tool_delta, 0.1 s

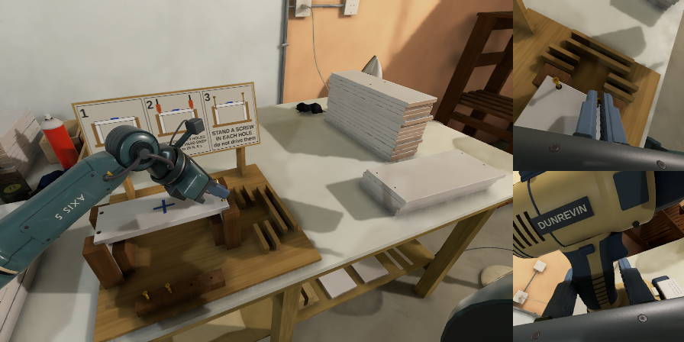R 657 93 459, 47 13 87, 64 62 -44, 50. L -76 348 412, 54 75 39, 60 -1 -80, 7. Base. Head -22 36. Camera 512, 0 58 81, 100 0 0

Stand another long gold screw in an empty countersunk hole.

R503497497500501498490 L494500503500500500493 B500500500 E500500
